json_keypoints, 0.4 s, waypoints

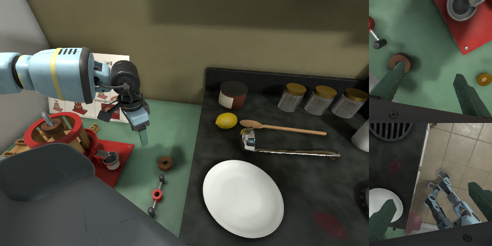R 349 -276 1226, 1 0 -100, -64 -76 -1, 110. L 413 393 942, -1 1 -100, 38 92 0, 74. Base. Head 33 43. Camera 156 45 1371, 61 40 -68, 54 -84 0
{"right": {"points": [347.9, -276.2, 1346.2, 390.5, -226.2, 1226.6, 306.7, -325.5, 1225.8]}, "left": {"points": [413.7, 392.3, 1061.6, 430.7, 436.2, 941.7, 395.1, 349.7, 941.5]}, "base": [0.0, 0.0, 0.000], "head": [0.575, 0.752]}

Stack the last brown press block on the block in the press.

{"right": {"points": [348.2, -276.6, 1345.7, 390.6, -226.4, 1226.1, 306.8, -325.8, 1225.3]}, "left": {"points": [432.7, 309.8, 963.5, 450.2, 353.1, 843.5, 414.5, 266.6, 843.5]}, "base": [-0.1, 0.1, 0.000]}
